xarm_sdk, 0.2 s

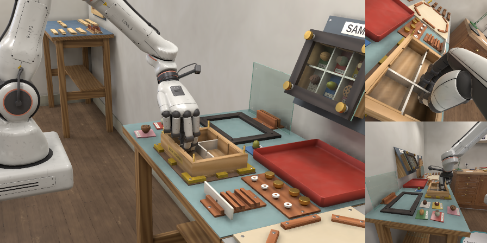R 517 -120 39, 1 -6 -100, -2 -100 6, 2, tips 21 53 176, 34 76 178, 9 77 178, -14 61 79, -31 59 72. Base. Camera 19 -1267 555, 37 87 -33, 92 -39 1
arm.set_servo_cartesian([516.8, -120.3, 39.1, 176.7, -0.5, -1.3])
arm.set_gripper_position(15)
arm.move_thumb(21.3, 52.7, 175.9)
arm.move_index(34.0, 76.2, 178.0)
arm.move_middle(8.7, 76.7, 177.7)
arm.move_ring(-14.5, 60.6, 79.3)
arm.move_little(-31.4, 59.4, 72.4)
base.move(0.0, 0.0, 0.0)

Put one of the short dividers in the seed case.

arm.set_servo_cartesian([516.5, -120.2, 38.5, 176.7, -0.5, -1.3])
arm.set_gripper_position(36)
arm.move_thumb(21.3, 50.8, 175.8)
arm.move_index(34.0, 78.7, 178.0)
arm.move_middle(8.8, 79.2, 177.7)
arm.move_ring(-14.8, 61.0, 78.8)
arm.move_little(-30.8, 59.3, 72.5)
base.move(0.0, -0.1, 0.0)
